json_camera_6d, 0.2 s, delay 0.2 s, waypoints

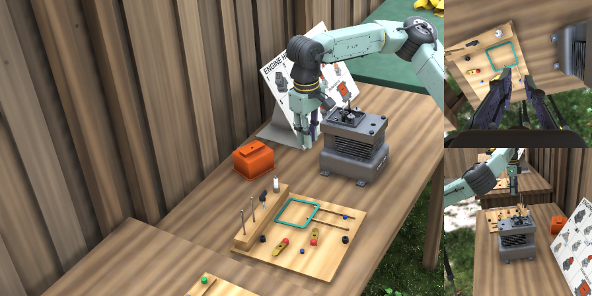R 230 -29 1521, 12 82 56, 76 -44 48, 22. Base. Camera 1088, -11 -82 -56
{"arm": {"position": [0.230, -0.029, 1.521], "rotation": [-0.643, -0.362, 0.675, 0.756, -0.439, 0.485], "gripper": 0.022}, "base": [0.000, 0.000, 0.000]}

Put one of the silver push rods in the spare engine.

{"arm": {"position": [0.133, 0.033, 1.504], "rotation": [-0.678, -0.345, 0.649, 0.726, -0.450, 0.520], "gripper": 0.022}, "base": [-0.001, 0.000, 0.000]}
